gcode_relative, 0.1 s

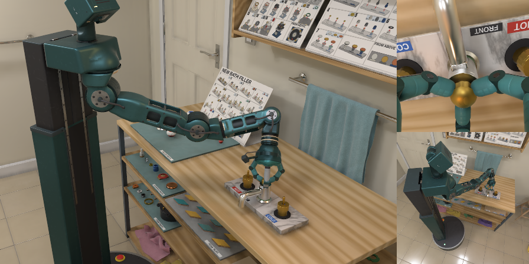R 604 232 92, 0 0 -100, -34 94 0, 20, tips 0 -19 135, 17 10 135, -15 9 135. Base. Camera 1006 -1016 899, -43 79 -42, 87 49 1

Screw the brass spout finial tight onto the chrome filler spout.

G91 G1 X0.0 Y0.0 Z0.0 A-0.1 B0.0 C-1.6 S6.4
M100 (thumb) 0.0 -4.0 2.1
M100 (index) 5.5 3.5 4.1
M100 (middle) -5.0 3.0 4.0
